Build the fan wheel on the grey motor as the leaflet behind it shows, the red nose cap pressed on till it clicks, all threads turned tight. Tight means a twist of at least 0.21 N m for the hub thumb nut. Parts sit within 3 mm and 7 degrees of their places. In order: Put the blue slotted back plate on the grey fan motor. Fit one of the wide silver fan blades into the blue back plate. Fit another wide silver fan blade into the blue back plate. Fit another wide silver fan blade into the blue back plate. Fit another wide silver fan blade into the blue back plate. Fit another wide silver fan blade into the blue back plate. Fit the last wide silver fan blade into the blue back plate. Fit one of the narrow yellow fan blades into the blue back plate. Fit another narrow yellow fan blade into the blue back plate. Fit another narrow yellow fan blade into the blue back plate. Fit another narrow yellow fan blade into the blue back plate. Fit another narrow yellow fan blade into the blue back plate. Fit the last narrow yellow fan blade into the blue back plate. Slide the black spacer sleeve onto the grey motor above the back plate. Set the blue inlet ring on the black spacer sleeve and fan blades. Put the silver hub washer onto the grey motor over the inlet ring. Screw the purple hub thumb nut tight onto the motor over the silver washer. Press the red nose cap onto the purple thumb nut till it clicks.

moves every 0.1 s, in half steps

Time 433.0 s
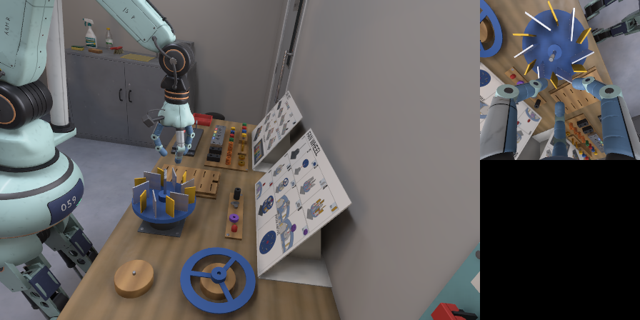C528 R470590418502600499458502591046t500469647i527515646m473515646e396481418

R604538548
R602544546501496499500
R601548545501496499500
R598552545501496499500
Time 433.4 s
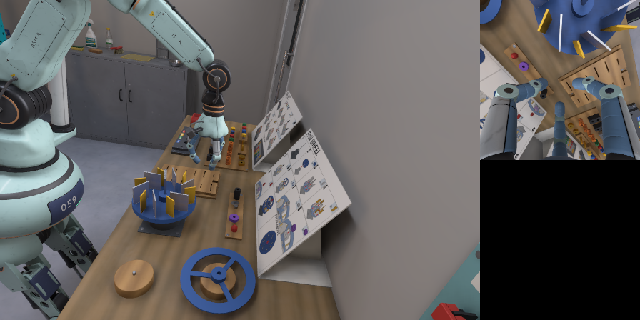C528 R493599428500600499455501589046t500469647i527515646m473515646e418492422

R594558543501496499500
R588562540501496499500
R580562534
R559558524501498499500
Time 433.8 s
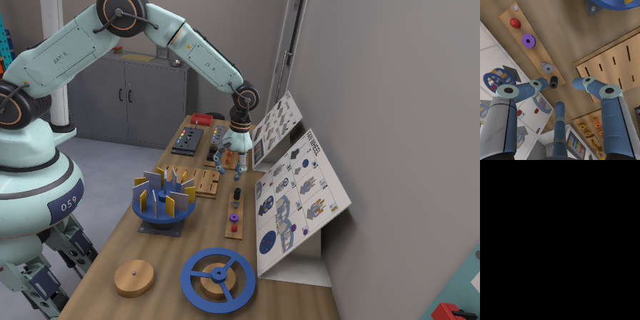C528 R512611437500600500453500588046t500469647i527515646m473515646e436509427

R539554518
R520540509
R506526503
R501512499
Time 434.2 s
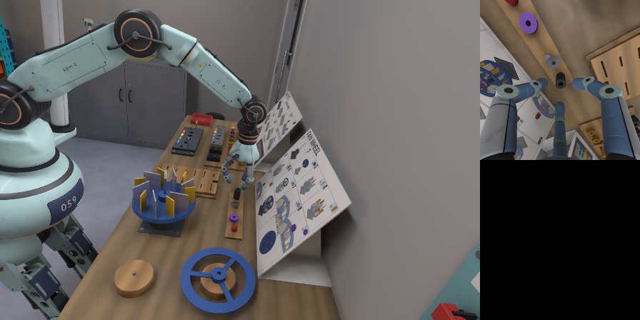C528 R517621440500600500452500588046t500469647i527515646m473515646e442517428

hold
R500500500
hold
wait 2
R500508503t500505500i496498500m504498500
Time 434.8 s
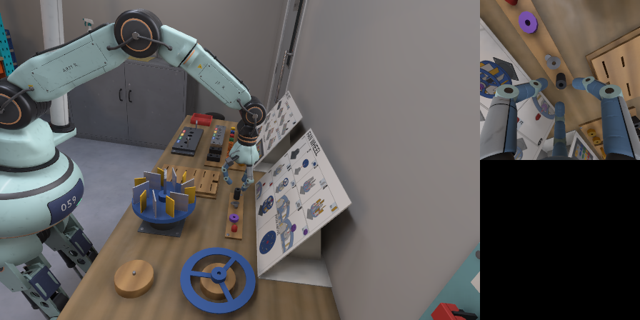C528 R517621440500600500452500588046t500469647i527515646m473515646e442517428

R501518504
R501528507499498501500t500505500
R500532506t500505500i496498500m504498500
R500530503t500505500i497498500m504498500
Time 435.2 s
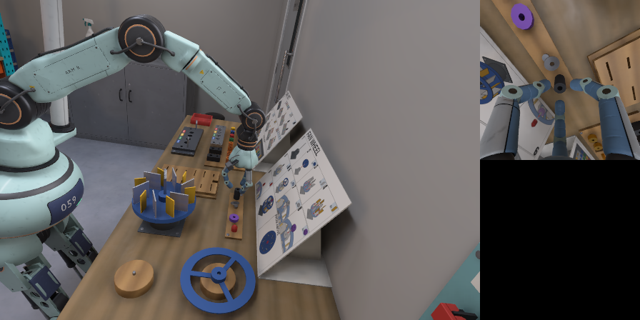C528 R517626441500600500452500588036t500475647i523513646m477513646e443521429

R501524501t500505500i497498500
R500516500t500505500i496498500m504498500
R500510500t500505500m504498500
Rt500505500i496498500
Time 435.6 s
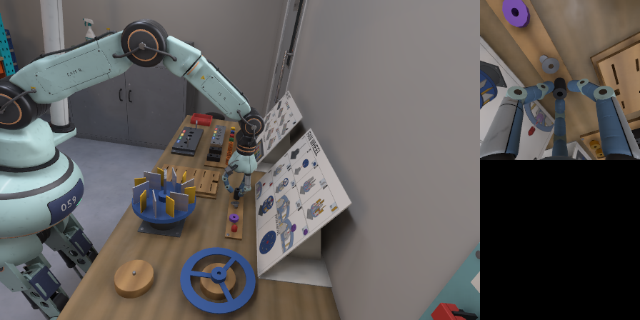C528 R517630441500600500452500588026t500481647i519511646m481511646e445523429

Rt500505500i496498500m504498500
Rt500499500i497498500m504498500
Rt500499499i496498500m504498500
Ri501500500m504498500
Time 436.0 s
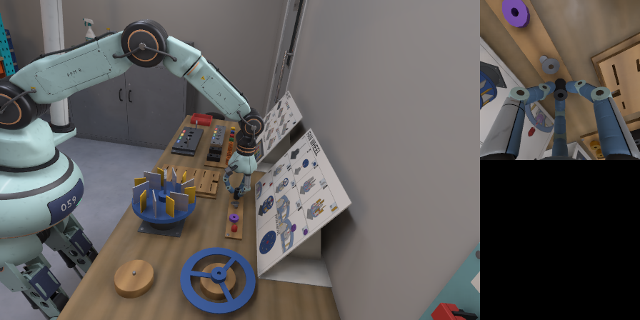C528 R517630441500600500452500588020t500482647i516510647m485509647e445523429

Rt500501500i500499500m500499500
Rt500505499i496497498m504498498
Rt500508497i491495496m507496496
Rt500506498i494497497m505497497
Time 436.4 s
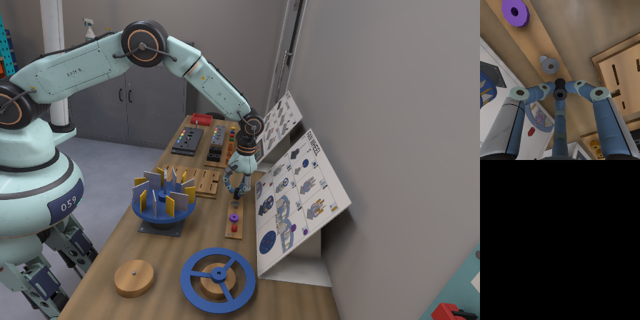C528 R517630441500600500452500588017t500483647i515509646m487508646e445523429

R500498500i494496497m506496497
R500488500t500506498i493496497m506495497
R500474500t500506497
R496450496500502500500m506495496
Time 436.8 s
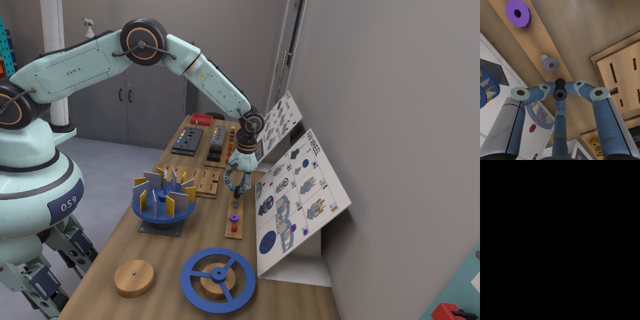C528 R517628441500600500452500588017t500484647i515509646m487508646e444521429

R489430491500504500500i493495496m507495496
R469418479500508500500
R448416466500512500500t500507497
R436418456500516500500i492495496
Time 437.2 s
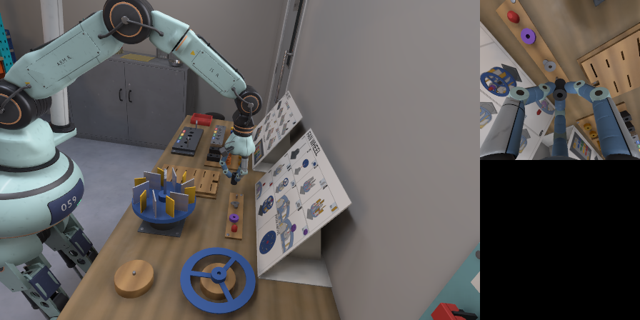C528 R511611437501600500457501590017t500483646i515509646m487508646e435508426

R429426452501518501500t500508496i491494495m509494495
R423432449500520503500t500509496
R419436447499520501500
R418442446499520501500
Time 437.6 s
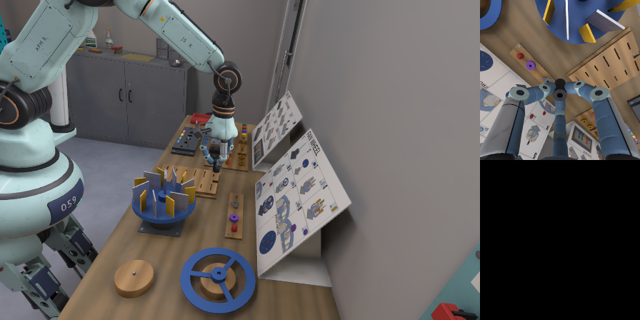C528 R495596426501600500470500596016t500484646i514509646m487508646e418492421

R416446444500520500500
R416452442500522500500
R416456442499522501500
R422466447500520503500
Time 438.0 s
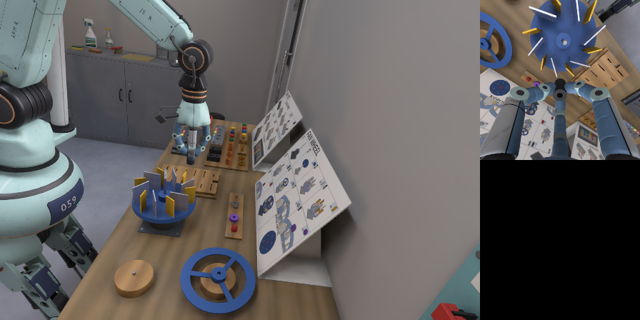C528 R476585413502600500486500599016t500484646i514509646m487508646e399482417

R430478453500518503500
R446496463499514501500
R464512474499508501500
R482518487
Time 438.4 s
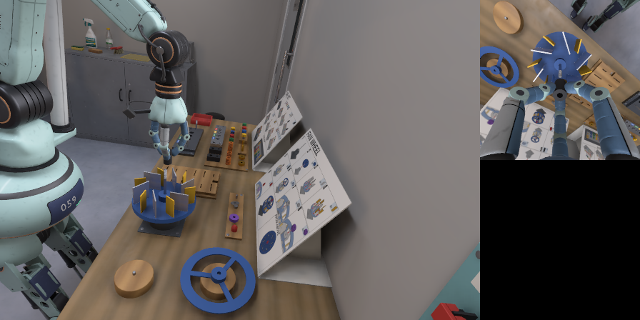C528 R464583405502600500496500600016t500484646i514509646m487508646e389478416

R494516497
R500510500
R500504500500502500500
R500500500
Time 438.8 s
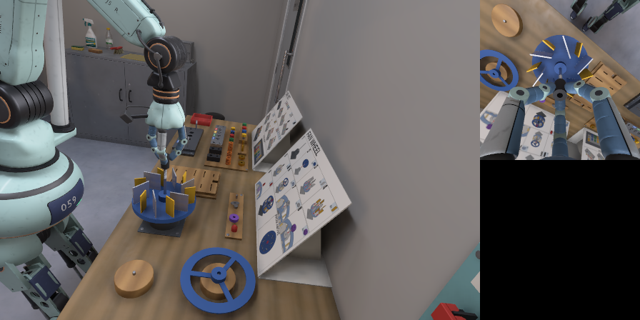C528 R463586404501600500497500600016t500484646i514509646m487508646e389479416

Ri492493496m508493495
hold
hold
Rt500513494i486491492m513490492
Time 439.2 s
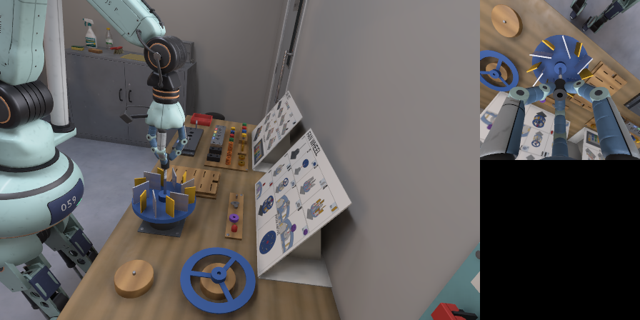C528 R463586404501600500497500600016t500484646i515508646m487508646e389479416

R501502501499500501500t500515492i484489490m515489490
R501506501
R501506501499500501500
R500506500
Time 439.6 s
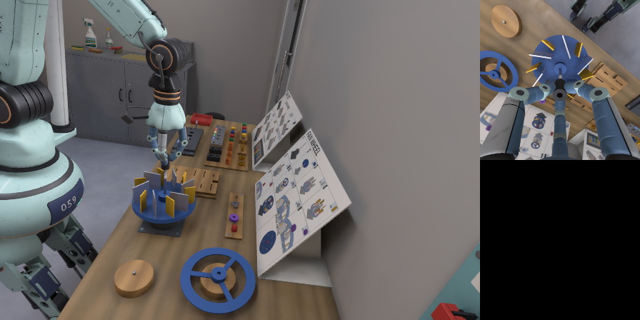C528 R464587404500600499497501600015t500484646i514508646m487507645e390479416

R499508499
R499508499
R500510500
R500508500
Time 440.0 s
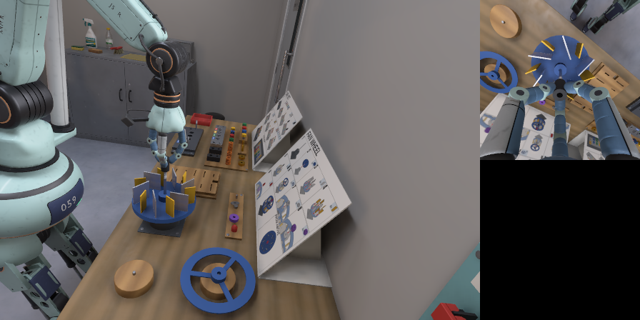C528 R464588404500600499497501600015t500484646i514508646m488507645e392479416

hold
hold
R500512500
R500526500
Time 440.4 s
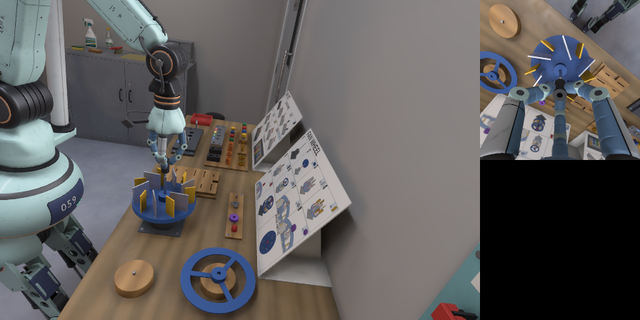C528 R464590404500600499497501600015t500484646i514508646m488507645e392479416

R500546500
R500562500
R500562500
R500552500
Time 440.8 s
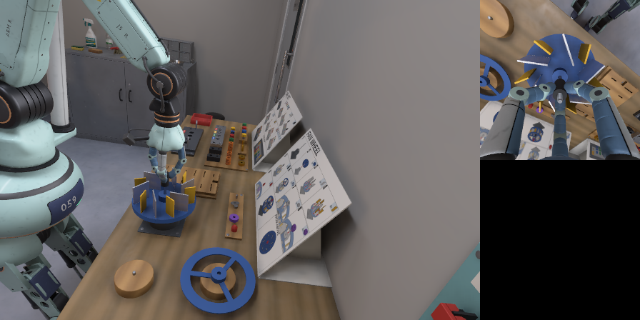C528 R464602404500600499497501600015t500484646i514508646m488508645e399482415

R499536499m514488491
R499522499
R500510500
hold
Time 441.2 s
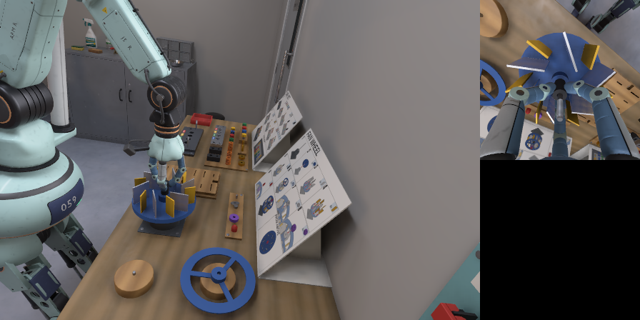C528 R464607404500600499497501600015t500484646i514508646m487507645e403484414

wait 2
Rt500508497i492494496m507494496
R500498500t500501500i499500500m501500500
Rt500498500i502501500m498501500
R500496500t500496500i504502500m497502500
R500486500t500489500i509505500m490505500
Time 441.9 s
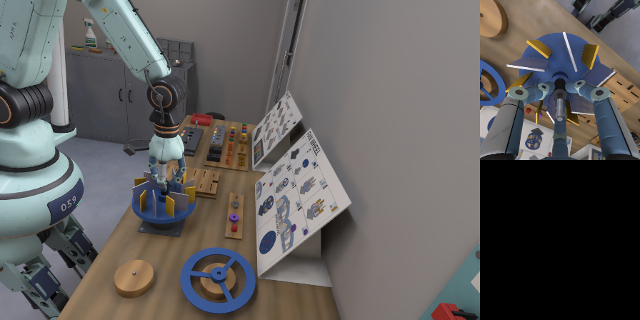C528 R464607404500600499497501600020t500481646i516509646m485509646e403484414

R500474497t500478500i518510500m481511500
R500460494t500483500i515509500
R502454487500502500500m489507500
R511460462500508500500
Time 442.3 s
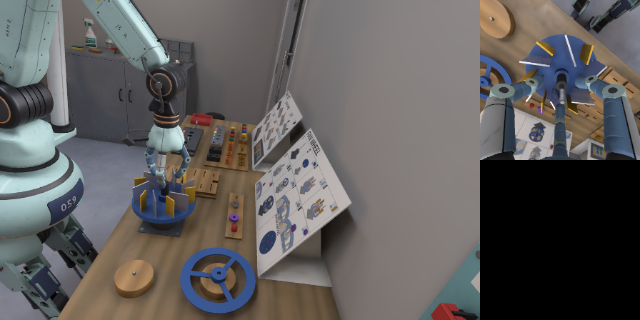C528 R464599403500600499498501600058t500462647i532518646m468519646e398481414

R520476434500516500500
R530494413500522500500
R540508400500526500500
R552518401499526499500
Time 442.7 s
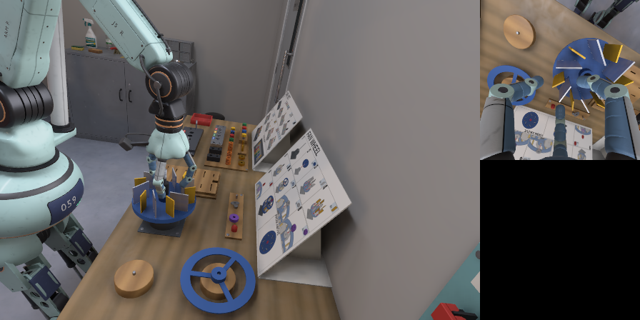C528 R470596385500600499513501599060t500462646i533519646m467519646e403484408

R560526407499528499500
R568532418499528499500
R577540427499526499500
R583546437499526499500
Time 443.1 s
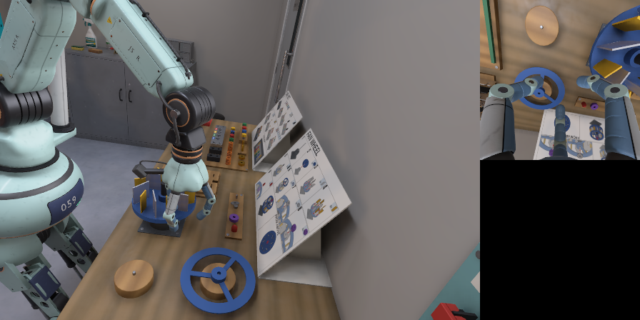C528 R485603367500600499533501594060t500462646i533519646m467519646e418495398

R586550445499526499500
R580552457499522499500
R573554466499518499500
R557552479499514499500
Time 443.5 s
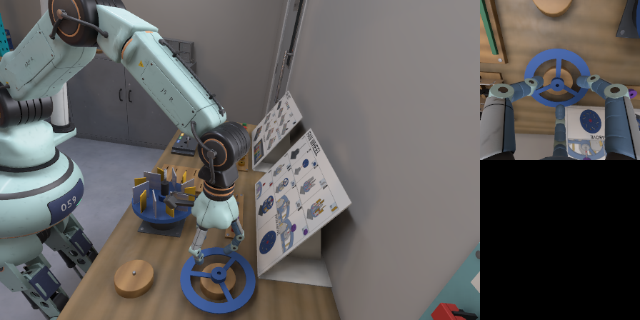C528 R502614356499600499549501587060t500462646i533519646m467519646e432513390

R540546490499508499500
R521534496
R507522499
R501510501
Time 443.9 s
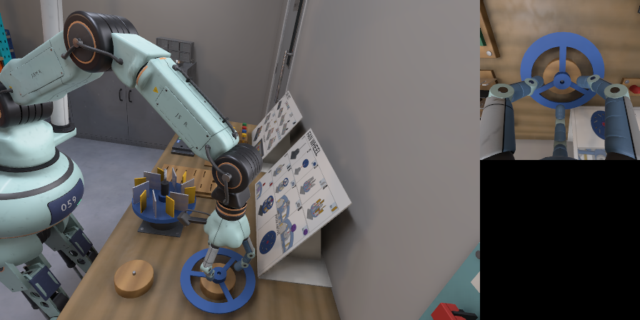C528 R508622355500600499552501585060t500462646i533519646m467519646e437521388

R500504503499502499500
hold
R500500500
hold
hold
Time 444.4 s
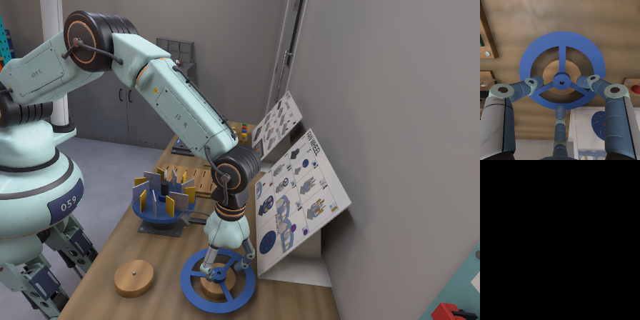C528 R508622355500600498553501585060t500462646i533519646m467519646e437520388

R500508500t500505500i496498500m503497500
R499518501503500500500
R498526504t500505500m503498500
R500528503t500505500i497498500m504498500
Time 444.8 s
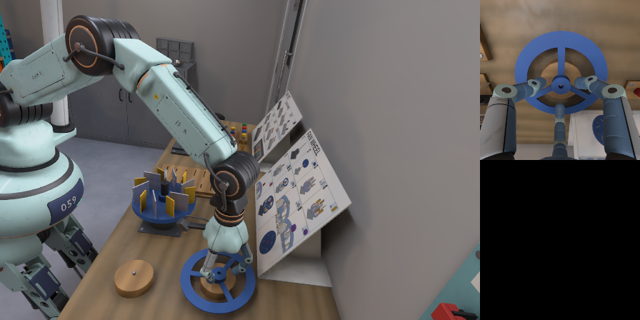C528 R507626355500600500553500585052t500467646i530517646m470517646e438522387

R500526503t500505500i497498500
R500522500t500505500i497498500m503498500
R500516500t500505500i497498500m503498500
R500508500t500505500i497498500m503498500
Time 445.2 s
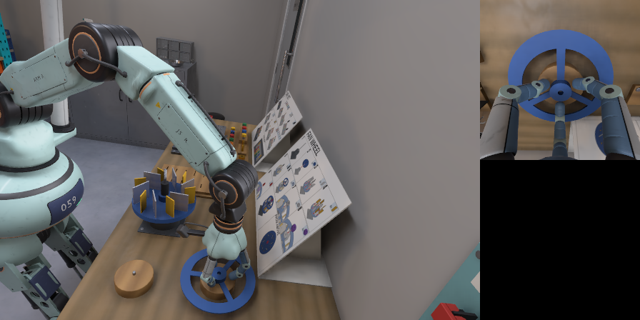C528 R508631355500600500553500585042t500473646i526515646m474515646e439524387

Rt500505500i497498500m503498500
Rt500505500i497498500m503498500
Rt500505500i497498500m503498500
R500500500t500499500i497498501m503498501
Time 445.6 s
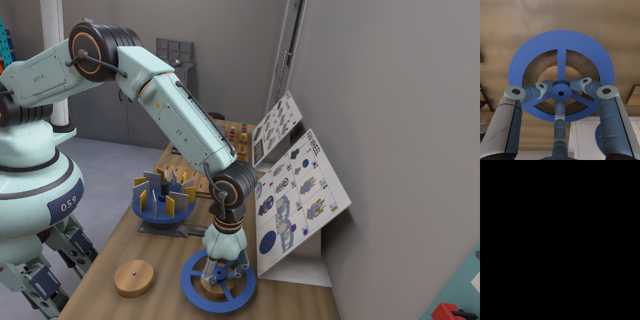C528 R508631355500600499553500585033t500478647i523513646m477513646e439524387

Rt500501499i499499500m501500500
Rt500507497i492495497m508496497
Rt500514494i485491492m515492492
Rt500516493i481489490m518490490
R500500500
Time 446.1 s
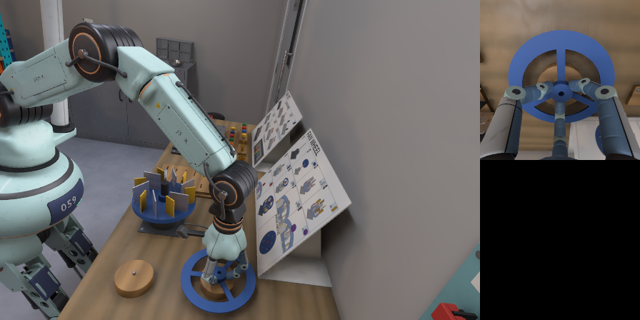C528 R507631355500600500553500585029t500480646i521512646m480511645e439525387

R500498500m516491492
R500488500
R499472501
R496448507
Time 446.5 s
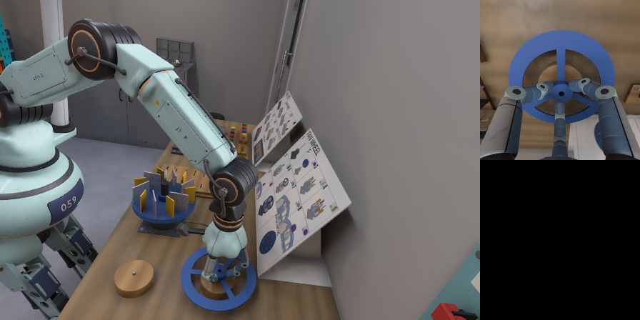C528 R507628355500600499553500585028t500480646i521512646m480511645e439523387

R488426514
R475412529500498500500
R459408544
R449414557
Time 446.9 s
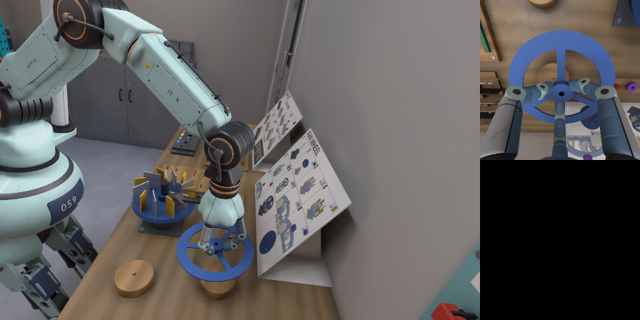C528 R502610361501600499552500585028t500480646i521512646m480511645e431509393

R443420565501498501500
R440430568
R436434572500498500500
R433440575500498500500
